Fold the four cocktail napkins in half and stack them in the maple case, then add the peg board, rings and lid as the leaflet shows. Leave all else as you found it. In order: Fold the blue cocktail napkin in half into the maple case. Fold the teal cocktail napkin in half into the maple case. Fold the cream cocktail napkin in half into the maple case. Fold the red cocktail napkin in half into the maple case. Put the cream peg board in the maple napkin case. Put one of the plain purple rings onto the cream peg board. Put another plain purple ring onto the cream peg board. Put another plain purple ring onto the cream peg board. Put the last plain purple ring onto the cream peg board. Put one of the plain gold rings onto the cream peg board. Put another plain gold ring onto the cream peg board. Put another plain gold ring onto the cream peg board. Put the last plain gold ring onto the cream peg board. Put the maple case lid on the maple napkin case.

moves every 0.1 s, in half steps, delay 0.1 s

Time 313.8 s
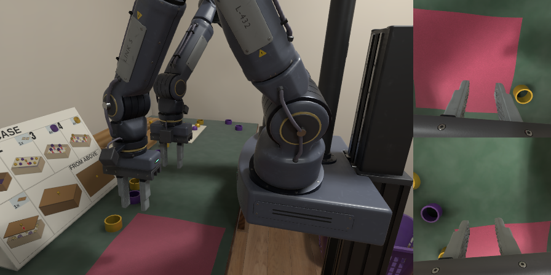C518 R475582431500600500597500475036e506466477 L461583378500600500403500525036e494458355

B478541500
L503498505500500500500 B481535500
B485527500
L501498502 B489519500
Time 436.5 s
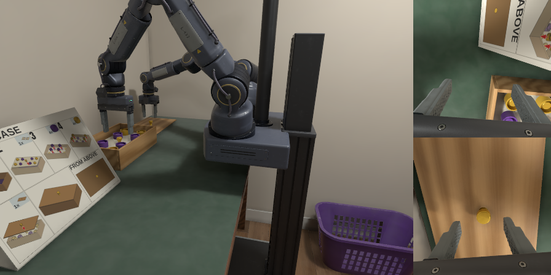C518 R414599646500600499597499477060e480516613 L421571478500600500403500523085e468459444

R509506498
R506508500
R504510501499502502500
R502512499
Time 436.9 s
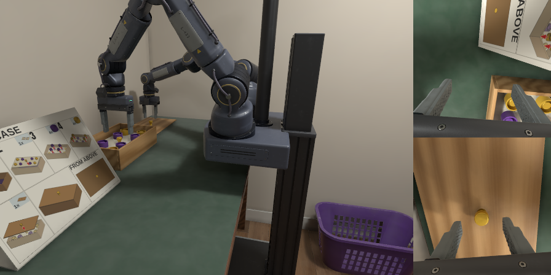C518 R415601646500600500597500477057e481515613 L421571478500600500403500523085e468459444

R502510499
R502510499
R502510499
R502510499
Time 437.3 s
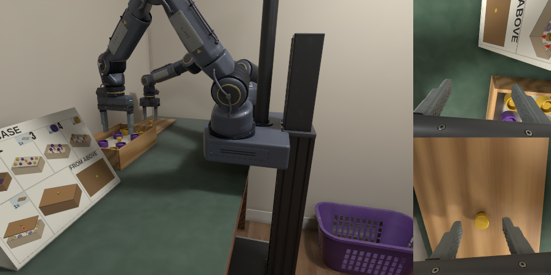C518 R415604646500600500597500477057e481517614 L421571478500600500403500523085e468459444

R501508498
R502510499
R502510499
R502510499
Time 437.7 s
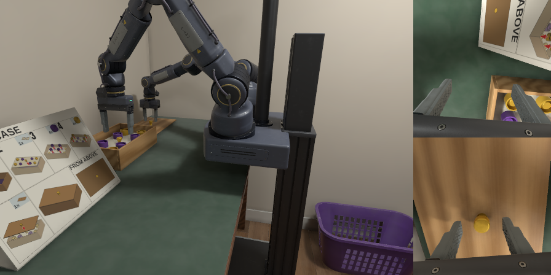C518 R414606646500600500597500477057e481519614 L421571479500600500403500523085e468459444

R501510498
R501510498
R502508499
R502506499
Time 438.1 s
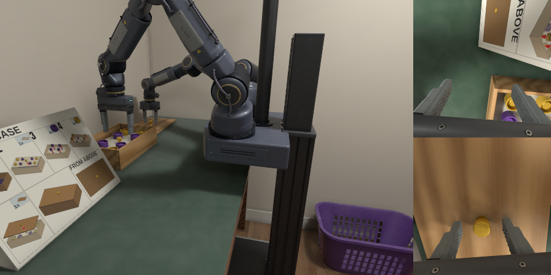C518 R414609646500600500597500477057e480521613 L421571479500600500403500523085e468459444

R502506499
R502504499
R503502497
hold
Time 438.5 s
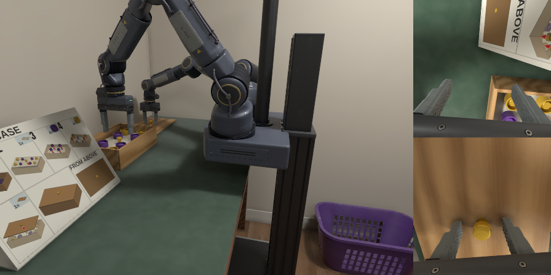C518 R414610646500600500597500477057e480522613 L421571479500600500403500523085e468459444

R502498499
hold
hold
R501498498501500498487
R501498498501498498477
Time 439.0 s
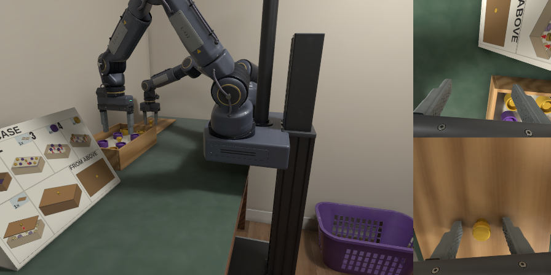C518 R415610646500600500597500477057e480522613 L421571479500600500403500523085e468459444

hold
hold
hold
hold
